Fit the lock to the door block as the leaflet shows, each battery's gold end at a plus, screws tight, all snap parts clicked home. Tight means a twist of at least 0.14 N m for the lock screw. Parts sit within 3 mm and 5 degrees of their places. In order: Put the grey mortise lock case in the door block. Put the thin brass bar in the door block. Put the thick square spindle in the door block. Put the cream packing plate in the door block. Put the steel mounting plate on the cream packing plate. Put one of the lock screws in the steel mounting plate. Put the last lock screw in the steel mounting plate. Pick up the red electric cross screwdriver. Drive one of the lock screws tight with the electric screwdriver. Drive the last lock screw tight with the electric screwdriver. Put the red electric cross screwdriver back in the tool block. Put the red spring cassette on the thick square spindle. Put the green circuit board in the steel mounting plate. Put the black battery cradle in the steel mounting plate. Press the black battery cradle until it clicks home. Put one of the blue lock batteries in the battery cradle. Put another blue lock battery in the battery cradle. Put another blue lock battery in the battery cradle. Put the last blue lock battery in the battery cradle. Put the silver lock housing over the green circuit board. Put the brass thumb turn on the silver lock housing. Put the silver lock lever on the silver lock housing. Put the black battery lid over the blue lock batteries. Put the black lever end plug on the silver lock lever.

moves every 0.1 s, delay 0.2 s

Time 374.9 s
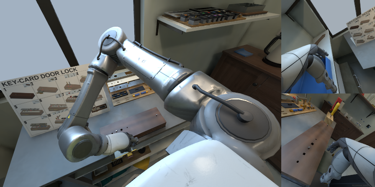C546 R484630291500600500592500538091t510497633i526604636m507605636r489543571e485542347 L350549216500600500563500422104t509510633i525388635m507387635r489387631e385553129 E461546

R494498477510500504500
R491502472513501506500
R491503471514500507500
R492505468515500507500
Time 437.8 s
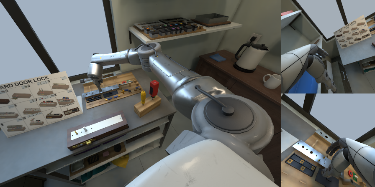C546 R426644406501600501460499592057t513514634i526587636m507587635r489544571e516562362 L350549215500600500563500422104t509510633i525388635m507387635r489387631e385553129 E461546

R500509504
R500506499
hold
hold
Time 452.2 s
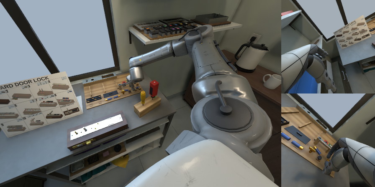C546 R491646408507599509459495591003t517535623i519563624m506547580r489543571e568545365 L350549215500600500563500422104t509510633i525388635m507387635r489387631e384553129 E461546

R507509510t500501500i499500500
R502508503t500502500
R500504500
R500501499500500500500
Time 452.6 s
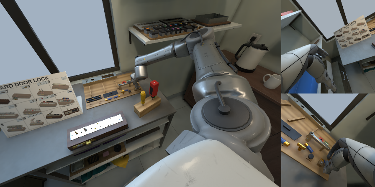C546 R494649414507599510459494591001t518538622i519563624m506547580r489543571e568548365 L350549215500600500563500422104t509510633i525388635m507387635r489387631e384553129 E461546

hold
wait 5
R500503500
R500506500500499500500
R501509500
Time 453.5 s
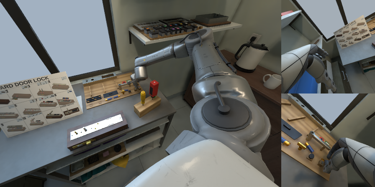C546 R494650414507599510459494591000t518539622i519563624m506547580r489543571e568548365 L350549215500600500563500422104t509510633i525388635m507387635r489387631e384553129 E461546

R501511499
R501512499
R501511500
R501509500
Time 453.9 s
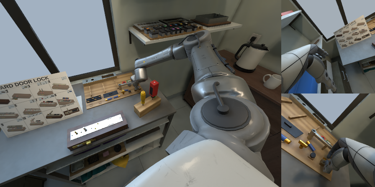C546 R494655414507599509458494591000t518539622i519563624m506547580r489543571e566551365 L350549215500600500563500422104t509510633i525388635m507387635r489387631e384553129 E461546

R501506499
hold
hold
hold
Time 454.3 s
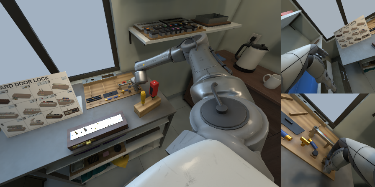C546 R494658414507599510458494591000t518539622i519563624m506547580r489543571e566553365 L350549215500600500563500422104t509510633i525388635m507387635r489387631e384553129 E461546

Rt500501500i500498500
Rt501504500i501495500
hold
Rt501504500i501495500
Rt500501499i500499499
Rt500504498i500496498m500500498r500500498
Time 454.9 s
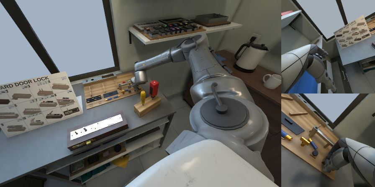C546 R494658414507599510458494591000t518541623i520560624m506547580r489543571e566553365 L350549215500600500563500422104t509510633i525388635m507387635r489387631e384553129 E461546

Rm500500496r500500497
Rr500500497
Rm500500497r500500497
R501500500m500500497r500500497
Rm500500497
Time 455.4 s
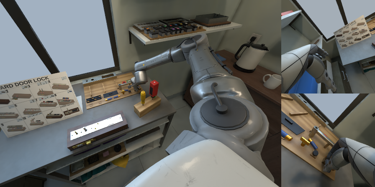C546 R494658414507599510458494591000t518541622i519560624m507547576r489543568e566553365 L350549215500600500563500422104t509510633i525388635m507387635r489387631e384553129 E461546

R501499500m500500497r500501498
R501497500
R501494500
R501491499m500500499r500501499
